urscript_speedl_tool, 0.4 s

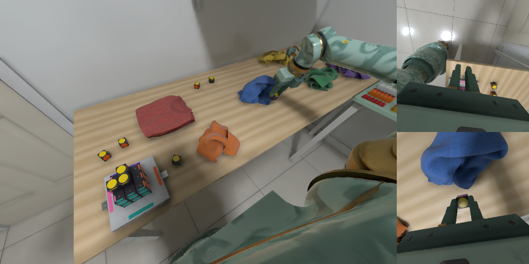R 346 357 499, -6 97 24, 96 -1 27, 26. L -387 268 -26, 0 100 -1, -43 1 90, 12. Base. Head -30 52. Camera 450, 0 79 61, 100 0 0

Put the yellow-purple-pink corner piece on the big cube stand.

speedl(in_tool([-0.035, -0.258, -0.039, 0.14, 0.00, -0.57]), a=5) # right
rq_move(255) # right
speedl(in_tool([0.000, 0.000, 0.000, 0.00, 0.00, 0.00]), a=5) # left
rq_move(227) # left
set_base([0.000, 0.000, 0.000])
set_head([0.00, 0.00])
